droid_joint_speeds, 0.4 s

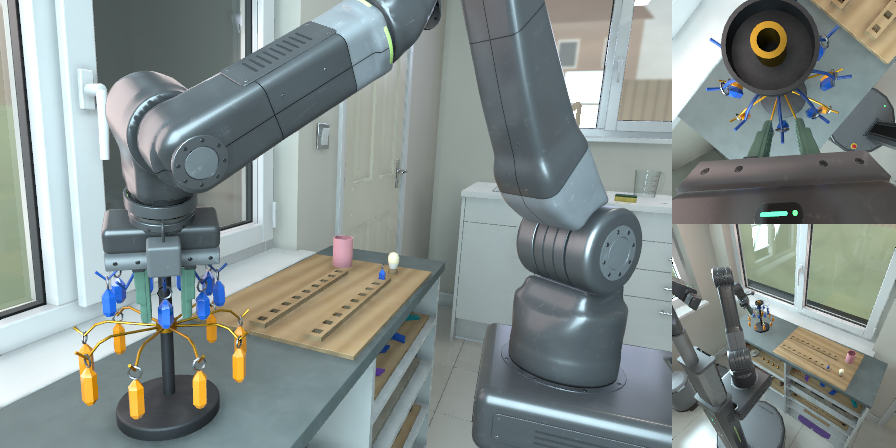R joints -48 41 81 -22 63 108, 511 304 175, 22 -26 -94, -75 -66 0, 32. Torso joints 489. Base. Camera 153 710 381, 34 -92 -19, -93 -36 3

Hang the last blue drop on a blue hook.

[-0.06, -0.09, -0.04, 0.02, 0.12, 0.01, 0.71, 0.000, 0.000, 0.000, 0.000]
